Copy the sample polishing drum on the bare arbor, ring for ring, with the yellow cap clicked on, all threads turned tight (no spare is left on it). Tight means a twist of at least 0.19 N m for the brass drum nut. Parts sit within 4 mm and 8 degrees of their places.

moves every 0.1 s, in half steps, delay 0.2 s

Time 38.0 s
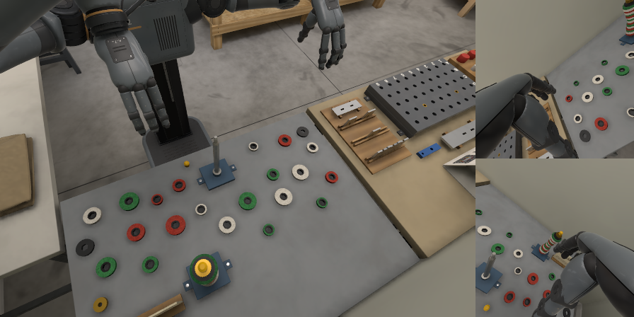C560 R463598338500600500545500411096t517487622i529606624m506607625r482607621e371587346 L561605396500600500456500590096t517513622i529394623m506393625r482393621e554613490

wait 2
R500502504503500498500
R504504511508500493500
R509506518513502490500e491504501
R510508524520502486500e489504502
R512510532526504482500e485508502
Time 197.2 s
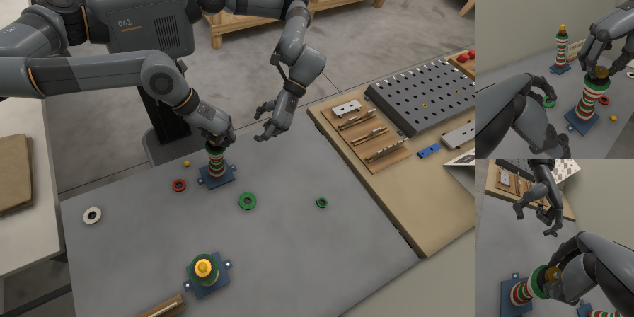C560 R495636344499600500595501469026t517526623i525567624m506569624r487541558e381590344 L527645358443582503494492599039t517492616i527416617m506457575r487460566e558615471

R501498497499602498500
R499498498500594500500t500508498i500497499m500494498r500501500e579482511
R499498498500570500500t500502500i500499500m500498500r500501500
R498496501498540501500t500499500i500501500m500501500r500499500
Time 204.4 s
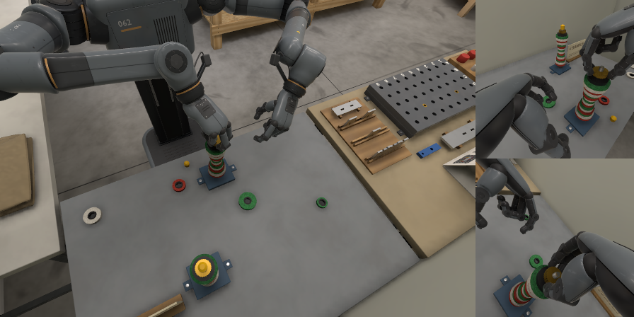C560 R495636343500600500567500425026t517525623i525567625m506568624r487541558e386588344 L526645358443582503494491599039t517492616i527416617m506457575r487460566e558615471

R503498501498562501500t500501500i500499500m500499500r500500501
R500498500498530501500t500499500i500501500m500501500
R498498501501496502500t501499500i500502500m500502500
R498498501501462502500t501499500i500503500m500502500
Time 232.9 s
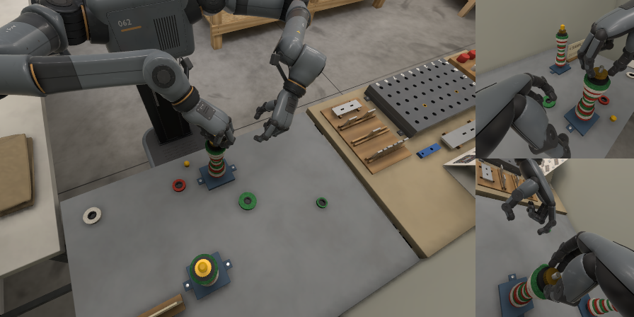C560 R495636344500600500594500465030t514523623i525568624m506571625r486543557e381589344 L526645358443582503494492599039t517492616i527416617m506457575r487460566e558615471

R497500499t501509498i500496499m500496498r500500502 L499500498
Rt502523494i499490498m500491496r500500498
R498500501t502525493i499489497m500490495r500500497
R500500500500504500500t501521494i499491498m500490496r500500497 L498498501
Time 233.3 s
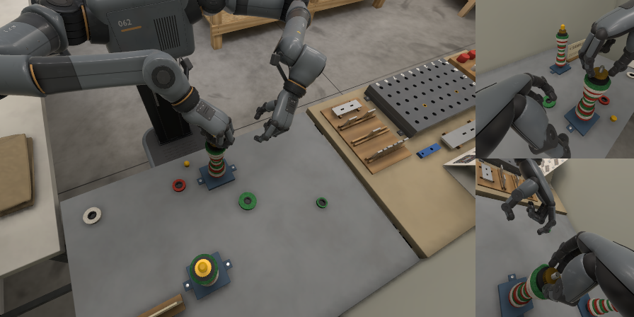C560 R495636344500600500594499465029t517523623i526569624m506568625r487540566e381589344 L527645358443582503494492599039t517492616i527416617m506457575r487460566e558615471

R500500500500516500500t502522493i499490497m500489495r500500497
R500500500500532500500m500489496r500500497
R502502499501556502500t503524492i499489497m500487495r500500497
R501502497501574502500t504527491i499488497m500485495r500500497
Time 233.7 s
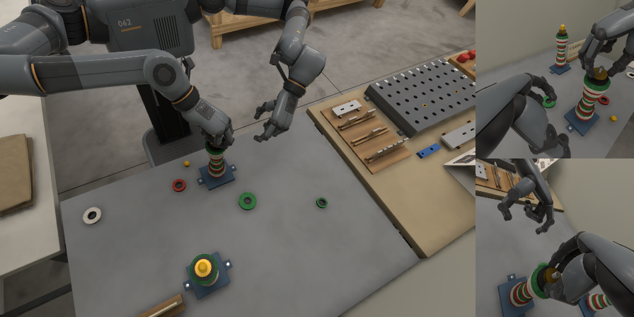C560 R495636344500600500590500457025t515526623i525567624m506569624r487540562e381589344 L526645358443582503494492599039t517492616i527416617m506457575r487460566e558615471

R499504494498582501500t505530489i499487496m500483493e555484502
R496504493498578501500t507530489m500481492r500501497
R494504494500558500500t509530489 L498500497
R494506494500538500500t512530489
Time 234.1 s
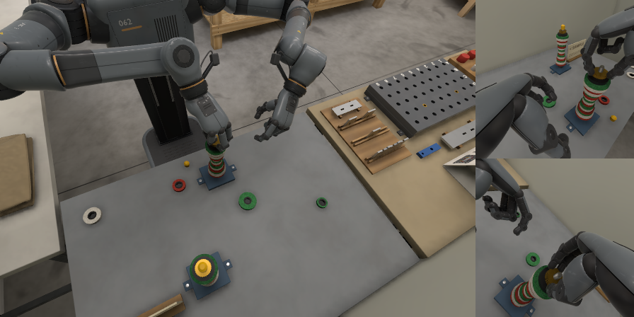C560 R496636344500600500557500418024t510527622i525565624m506570625r487540559e390587344 L527645359443582503494492599039t517492616i527416617m506457575r487460566e558615471

R492504495499520503500r500501499
R490504495 L495498499
hold
Rt506530489i499491498r500501500
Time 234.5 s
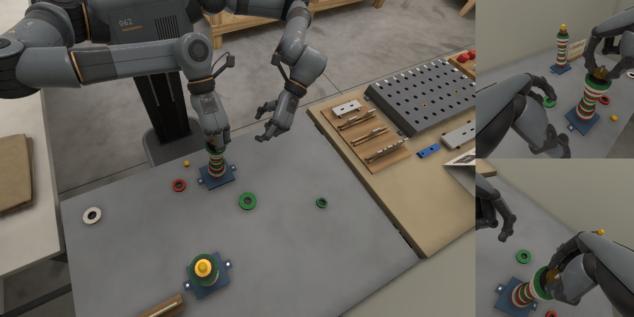C560 R497636344500600499537499407022t514528623i525563623m506570624r487541557e397586344 L527645359443582503494492599039t517492616i527416617m506457575r487460566e558615471

Rt504520494i500494498m500487496
Rt501505499i500499499m500497499
Rt500499500i500501500m500501500r500499500
R490504495t500499500i500501500m500501500
Rt500498500i500501500m500501500
Rt500498500i500501500m500502500
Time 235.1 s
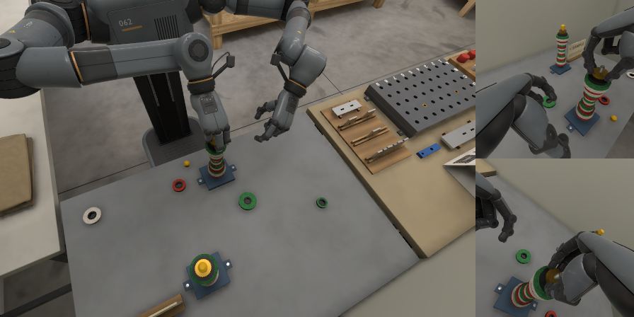C560 R497636344500600499537499407025t514526623i525564623m506571625r486542557e397586344 L527645358443582503494492599039t517492616i527416617m506457575r487460566e558615471

Rt501495500i500503500m500504500r500499502
Ri500505500m500502500r500499505 L501500502
R499500503t502496501i501506501r500498506 L502500503
Rt501499501m500499500r500499506
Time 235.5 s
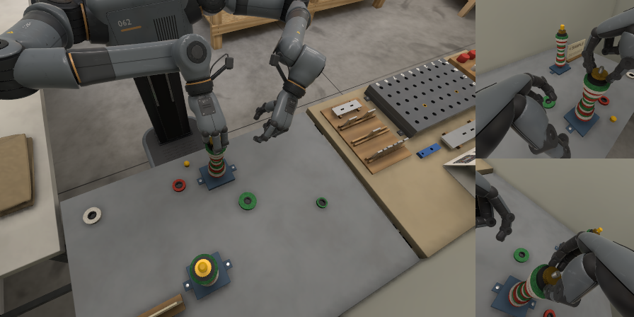C560 R495637343500600499536499407032t515522623i526569624m506574625r487541557e397586344 L526645358443582504494491599039t517492616i527416617m506457575r487460566e558615470

R501498502t501498501i500504501m500501500r500500505
R501490502t501499500i500502500m500502500
R500480500
R499464498r500500501
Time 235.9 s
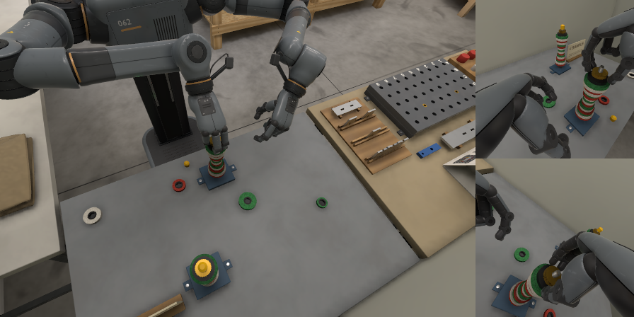C560 R495637343499600499536500407039t516519624i526574625m506574625r487540564e397586344 L527645358443582503494492599039t517492616i527416617m506457575r487460566e558615471

R495450499500502500500e495474508 L497498499
R489438504500506500500e492466510
R472440512500512500500t500505500i500496500m500496500e485468509
R438462526500516500500i500495500m500495500e461478505 L500500500
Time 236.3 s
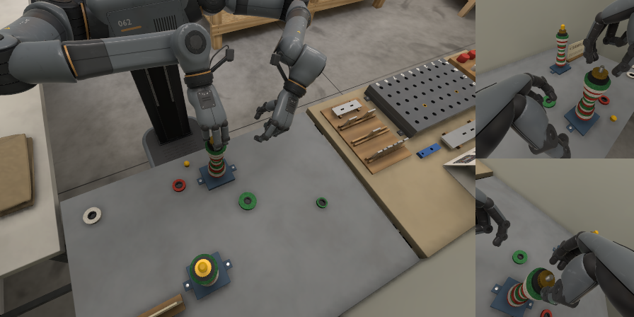C560 R495630343500600500535500406041t517518624i526576625m506576625r487540566e396583345 L527645358443582503494492599039t517492616i527416617m506457575r487460566e558615471

R413490534500518500500t500505500i500495500m500495500e441488503
R410514533500520500500t500505499m500497499e441496503
R422532529501520502500t499500500m500499500
R442552523501520502500
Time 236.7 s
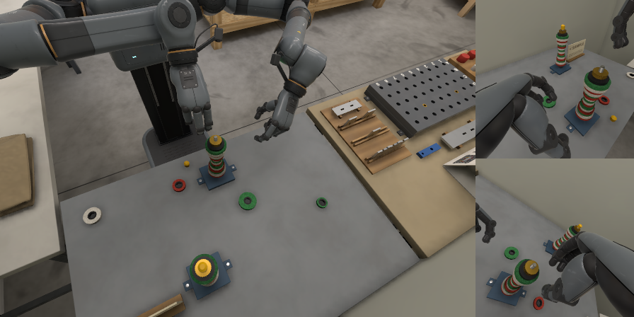C560 R484621348500600499525499403033t517522624i526571625m506572625r487540566e388578346 L527645358443582503494492599039t517492616i527416617m506457575r487460566e558615471

R459570518501520502500t500499500m500499500
R476588510501520502500m500499500
R489600504501520502500e521538485
R494610501501520502500e531544486
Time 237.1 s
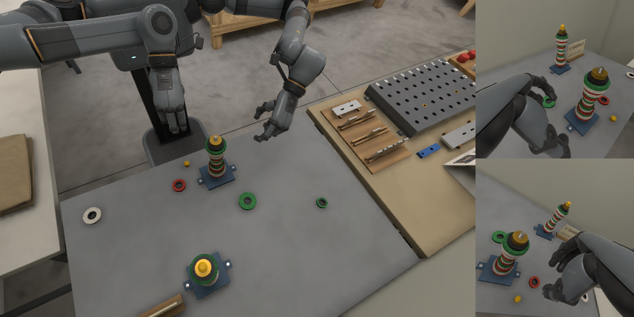C560 R470632353500600499510499401031t516523624i526570625m506571625r487540566e381581346 L526645358443582503494492599039t517492616i527416617m506457575r487460566e558615471

R498612501500520500500e534550487
R501612502500520500500e534556487
R500608500500520500500e537556492
R498600501500518500500e532552495
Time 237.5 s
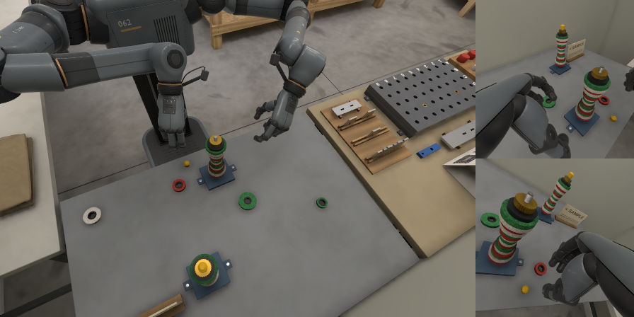C560 R468652354500600500497500400030t517524623i526570625m506570624r487540566e387590343 L526645358443582503494492599039t517492616i527416617m506457575r487460566e558615471

R498582501500514500500
R498556501500510500500
R498532501
R500514500499502498500
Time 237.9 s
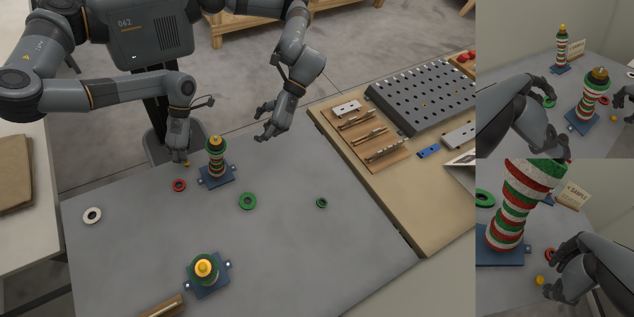C560 R468674354499600500483500401030t517524623i526570625m506570625r487540566e394602342 L527645358443582503494492599039t517492616i527416617m506457575r487460566e558615471

hold
hold
R499510494
R499522487
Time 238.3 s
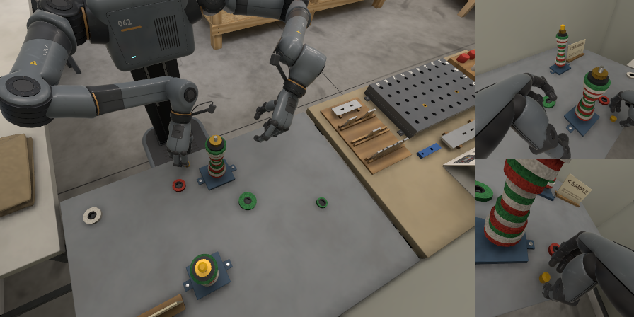C560 R468680354500600499480499402030t517524623i526570625m506570625r487540566e395605342 L526645358443582503494492599039t517492616i527416617m506457575r487460566e558615471

R498526489
R500522496
R500522500
R500520500t500502500i500497500m500497500
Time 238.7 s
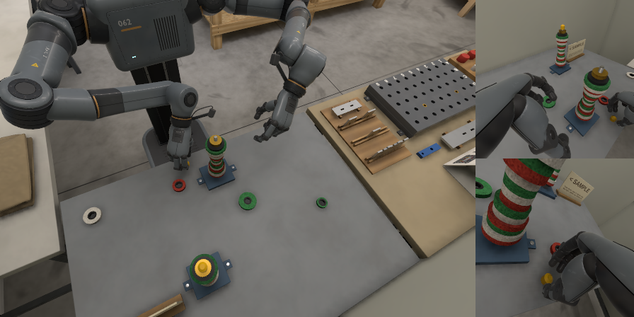C560 R468684352500600500480500402030t517524623i526570625m506570625r487540566e395606342 L526645358443582503494492599039t517492616i527416617m506457575r487460566e558615471

R500514500t500504500i500495500m500495500
R500508500m500495500
Rt500504500i500495500m500495500
Rt500504500i500495500m500495500
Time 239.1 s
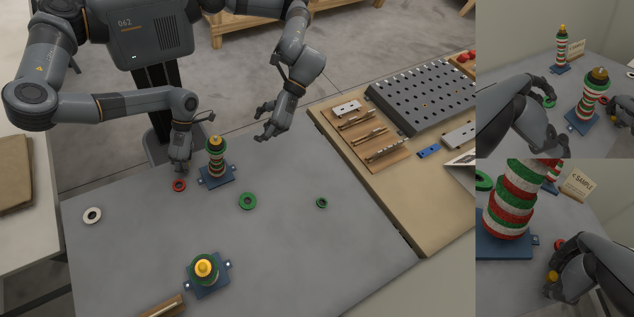C560 R468688352500600500480500402026t517525623i525568625m506568625r487540566e396609342 L526645358443582503494492599039t517492616i527416617m506457575r487460566e558615471

Rt500504500i500495500m500495500
Rt500505500i499495500m500495500
Rt500505500i499495500m500495500
Rt500506500i499494500m500495500
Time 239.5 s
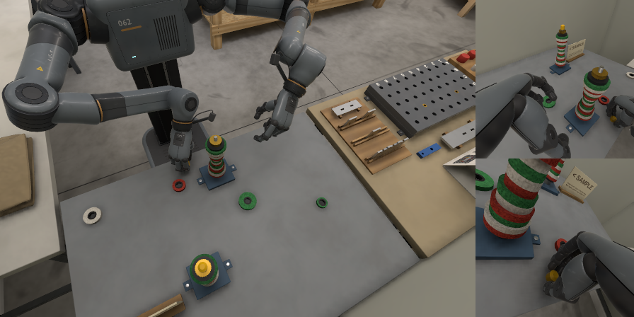C560 R468688352500600500480500402018t517527624i525562625m506561625r487540566e396609342 L526645358443582503494492599039t517492616i527416617m506457575r487460566e558615471

Rt500502500i500496500m500497500
R499500498t501507498i500497499m500498499
R499496498t501513496i500496497m500497497r500500498
R499488498t502517495i500494497m500495497r500500497e497488499
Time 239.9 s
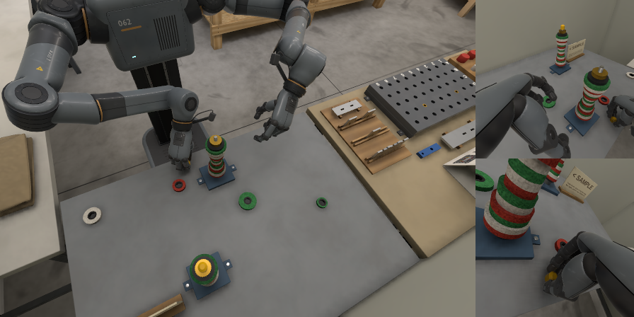C560 R469688352500600500480500402013t517528625i524558626m506557625r487540566e396609342 L526645358443582503494492599039t517492616i527416617m506457575r487460566e558615471

R496472493500498500500t501515496e492478498
R493460485500496500500i499492497m500493497r500500497e478470499
R487446466500490500500r500500497e457460498
R480434447500486500500e441454503
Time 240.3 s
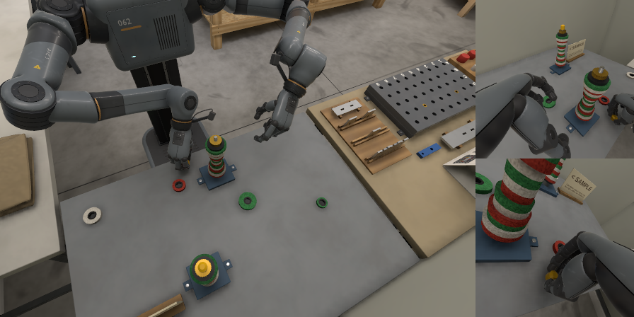C560 R468685351500600500480500402010t517531623i525559625m506558624r487540564e395606342 L527645358443582503494492599039t517492616i527416617m506457575r487460566e558615471

R475428436500484500500i499492498r500500497e427448507
R474424429500482500500e424450513
R481422437500480500500e433452517
R491422447500480500500r500501498
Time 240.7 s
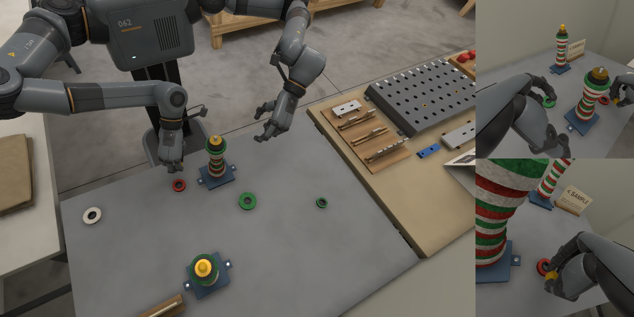C560 R464672341500600500489500401010t516531624i525558624m506557624r487540561e383597342 L526645358443582503494491599039t517492616i527416617m506457575r487460566e558616471

R508424463500480500500
R525424480500480500500
R542426500500480500500r500501499
R556426515498482501500
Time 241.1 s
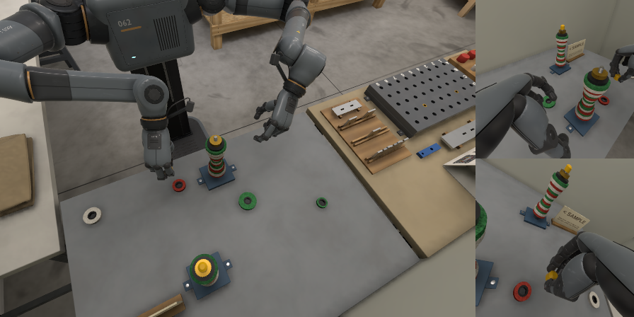C560 R462655329500600500504500400010t516531624i525558625m506557624r487541558e371588346 L526645358443582503494492599039t517492616i527416617m506457575r487460566e558615471

R568426527498482501500e549464501
R572428531500480500500m500494498r500501499
R568434531500482500500
R558444526500484500500
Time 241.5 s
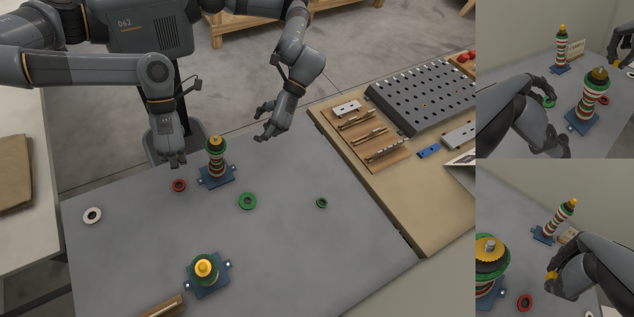C560 R474639332499600500519500402010t516531624i525558625m506557624r487542557e378582346 L526645358443582503494491599039t517492616i527416617m506457575r487460566e558615471

R539460518501490497500
R523476512501494497500
R510488505
hold
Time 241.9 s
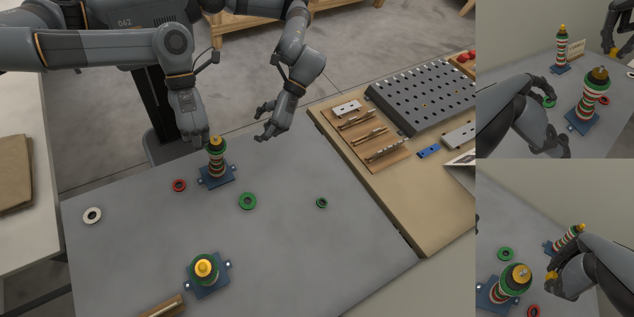C560 R486627338500600500530500405010t516531624i525558625m506557625r486543556e387577347 L527645358443582503494492599039t517492616i527416617m506457575r487460566e558615471

hold
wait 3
R499502498
hold
hold
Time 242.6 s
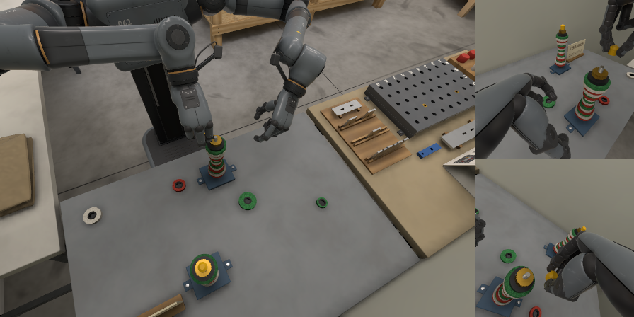C560 R488626338500600500531500405010t516531624i525558625m506557625r486543556e388577347 L526645358443582503494492599039t517492616i527416617m506457575r487460566e558615471

hold
R508500505
R516504511
R527506518
R534510522e537496503
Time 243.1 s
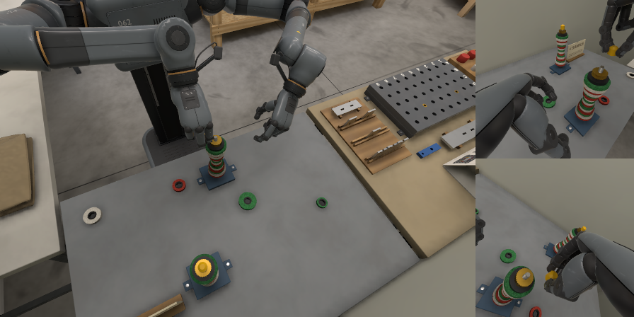C560 R488626338500600500531500405010t516531624i525558625m506557625r486543556e389577347 L526645358443582503494492599039t517492616i527416617m506457575r487460566e558615471

R529512517
R518512510
R508512505
R501514502
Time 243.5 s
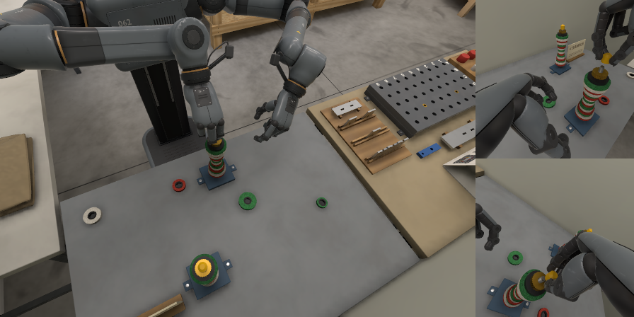C560 R494628342500600500531500405010t516531624i525558625m506557625r486543556e396577347 L527645358443582503494492599039t517492616i527416617m506457575r487460566e558615471

R500512500
R500508500
hold
hold
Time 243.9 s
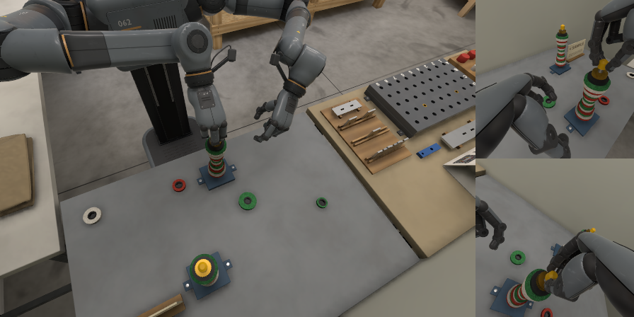C560 R495631343500600500531500405010t516531624i525558625m506557625r486543556e397578347 L526645358443582503494492599039t517492616i527416617m506457575r487460566e558615471

hold
Rt503520493i499488495m500491495
Rt503525491i499486494m500488494
R500502500t504526490
R500504500t504527490i499485494m500488494
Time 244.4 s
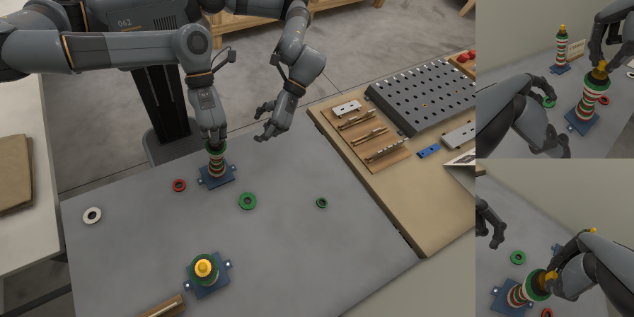C560 R495631343500600500531500405010t517531624i524558625m506557624r486543556e397578347 L526645358443582503494492599039t517492616i527416617m506457575r487460566e558615471

R500508500
R500510500
R500512500
R500514500
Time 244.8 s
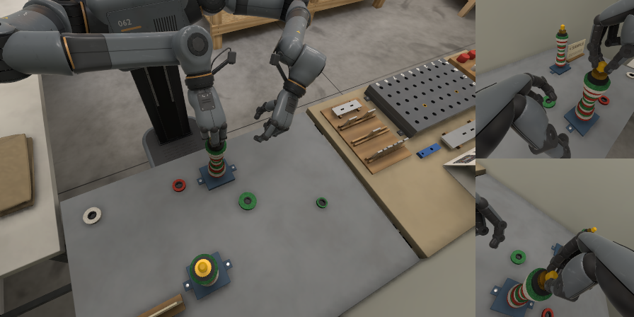C560 R495632343500600500531500405009t516531624i524558624m506556624r486543556e397579347 L526645358443582503494492599039t517492616i527416617m506457575r487460566e558615471

R500516500
R500516500
hold
hold
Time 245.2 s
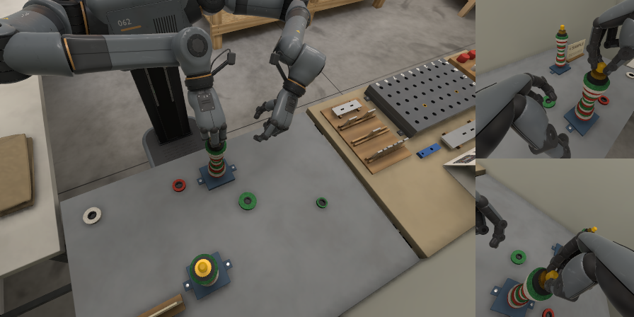C560 R495633343501600499531499405009t516531624i524557624m506556624r486543556e397579346 L526645359443582503494492599039t517492616i527416617m506457575r487460566e558615471

R502512499
R502508499
R502504499
R502498499
R500496500
R500494500
hold
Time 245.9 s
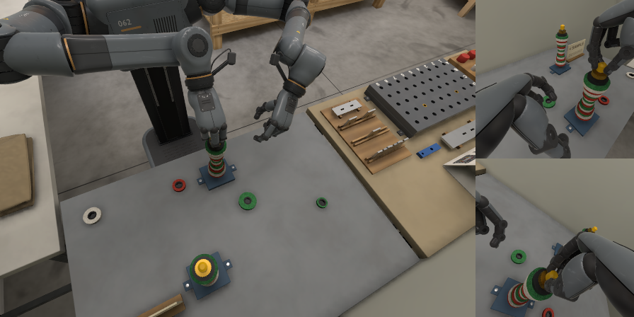C560 R495633343500600500531500405009t516531624i524557624m506556624r486543556e397579347 L526645358443582503494492599039t517492616i527416617m506457575r487460566e558615471

hold
Rt502514496i499492497m500494497
R502494499t499500500i500499500m500499500
Rt500499500i500501500m500501500
Rt500499500i500502500m500502500
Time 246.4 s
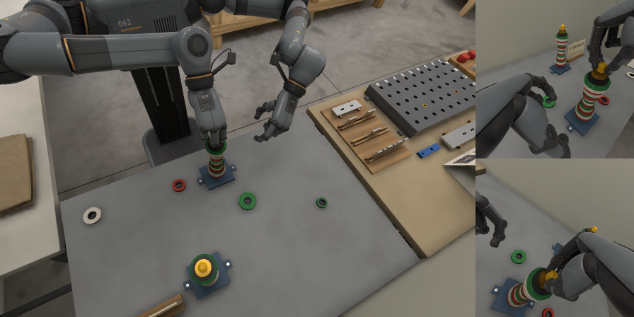C560 R495633343500600500531500405010t517531624i524558625m506556624r486543556e397579347 L526645358443582503494492599039t517492616i527416617m506457575r487460566e558615471

Rt500499499i500502499m500502499
Ri500503500m500503500
Rt500496499i501506500m500508499r500499504
Rt501497500m500508500r500499505
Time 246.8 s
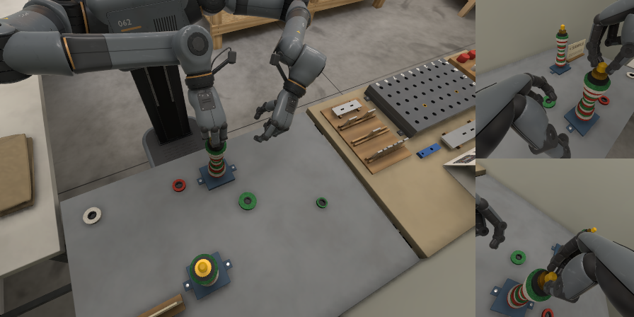C560 R496632343500600500531500405015t516528624i525560624m506559624r486543556e397579347 L526645358443582503494492599039t517492616i527416617m506457575r487460566e558615471

Rt501499500m500505500r500500506
Rt500502500i500502500r500499505
R498496501t500497500i501507500m500506500r500499505
R498486501t500490500i501512500m500511500
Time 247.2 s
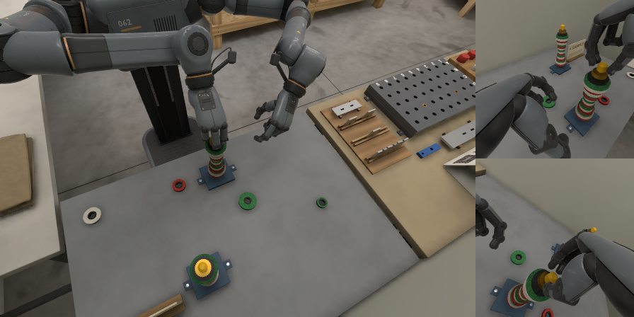C560 R496632343500600500531500405024t517525623i525565625m506566624r487542562e397579347 L526645358443582503494492599039t517492616i527416617m506457575r487460566e558615471

R493470497t500485500i502516500m500516500
R483458491t500484500i501516500m500516500
R461454482r500500501e459478506
R435460469e431482506
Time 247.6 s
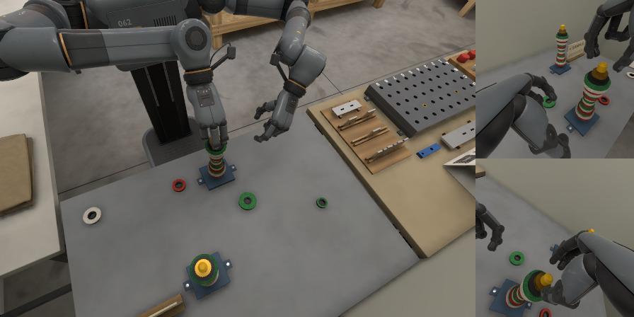C560 R495628342500600500531500405047t517515623i526579625m506579624r487541566e396578347 L527645358443582503494492599039t517492616i527416617m506457575r487460566e558615471

R417466459e413494506
R405472455t500499500e402498512
R405476455
R414478458
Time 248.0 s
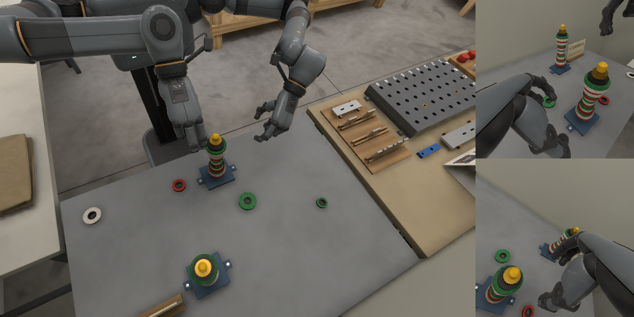C560 R480619335501600500531500405063t517507623i527587625m506587624r487541567e383575348 L526645358443582503494492599039t517492616i527416617m506457575r487460566e558615471

R434482468
R457488479499500503500
R478494490
R492498495
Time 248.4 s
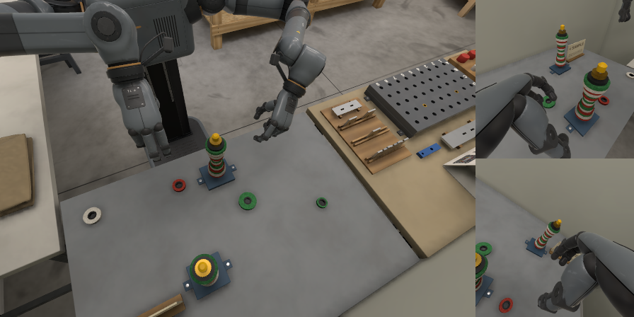C560 R463615327501600500531500405064t517507623i527587625m506587624r487541567e364576352 L526645358443582503494492599039t517492616i527416617m506457575r487460566e558615471

hold
hold
hold
hold
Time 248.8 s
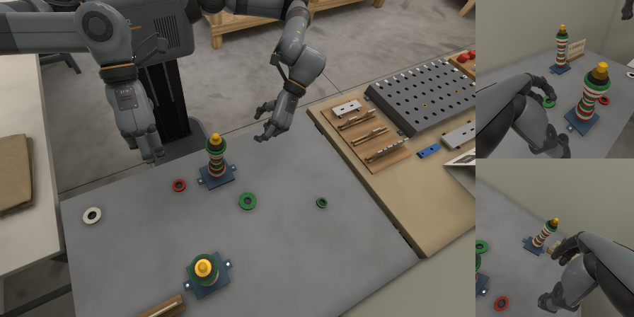C560 R462615326500600500531500405064t517507623i527587625m506587624r487541567e362576353 L526645358443582503494492599039t517492616i527416617m506457575r487460566e558615471

hold
hold
hold
hold
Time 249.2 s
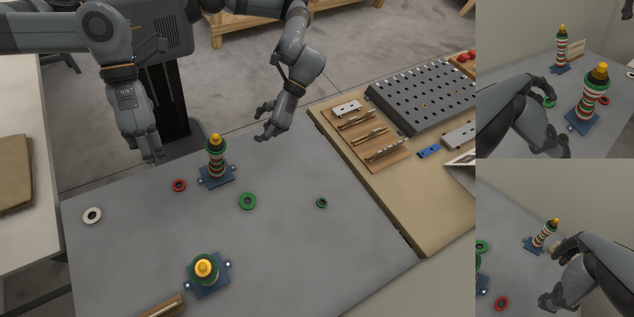C560 R462615326500600500531500405064t517507623i527587625m506587624r487541567e362576353 L526645358443582503494492599039t517492616i527416617m506457575r487460566e558615471

hold
hold
hold
hold
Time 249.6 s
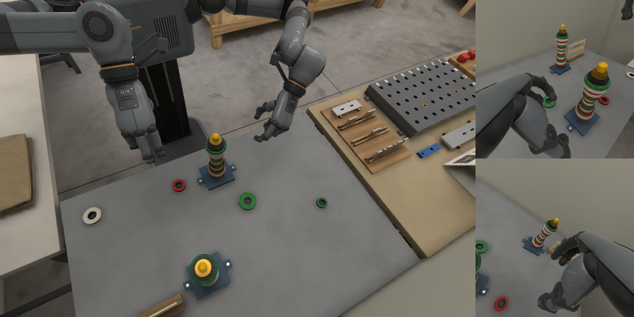C560 R462615326500600500531500405064t517507623i527587625m506587624r487541567e362576353 L526645358443582503494492599039t517492616i527416617m506457575r487460566e558615471

done
